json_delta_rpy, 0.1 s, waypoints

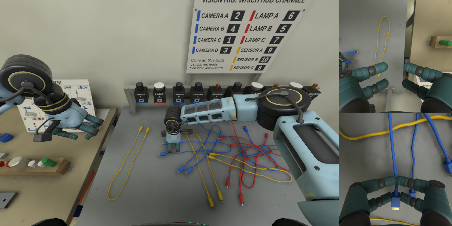R 422 -16 25, 0 0 -100, -100 -6 0, 0, tips 19 -5 107, 19 7 107, -19 13 108, -19 -12 108. L 346 288 236, -1 0 -100, 0 100 0, 25, tips 19 21 109, 19 -21 109, -19 -21 109, -19 21 109. Base. Head 0 47. Camera 134 2 574, 68 0 -73, 0 -100 0

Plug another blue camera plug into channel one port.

{"right": {"position": {"x": -10.0, "y": 70.0, "z": 10.0}, "rotation": {"roll": -0.2, "pitch": 0.2, "yaw": -10.6}, "thumb": {"thumb_x": 0.0, "thumb_y": 9.9, "thumb_z": -8.4}, "index": {"index_x": 0.0, "index_y": -16.3, "index_z": -14.9}, "middle": {"middle_x": 0.0, "middle_y": -17.9, "middle_z": -14.4}, "ring": {"ring_x": 0.0, "ring_y": 16.9, "ring_z": -14.4}}, "left": {"position": {"x": 0.0, "y": 0.8, "z": -0.4}, "grip": 0.22, "thumb": {"thumb_x": 0.0, "thumb_y": 0.1, "thumb_z": 0.1}, "index": {"index_x": 0.0, "index_y": 0.0, "index_z": -0.2}, "middle": {"middle_x": 0.0, "middle_y": 0.0, "middle_z": -0.2}, "ring": {"ring_x": 0.0, "ring_y": -0.1, "ring_z": -0.6}}, "base": {"forward": -0.1, "left": -0.2, "turn_left": 0.0}, "head": {"pan": 0.3, "tilt": 0.0}}
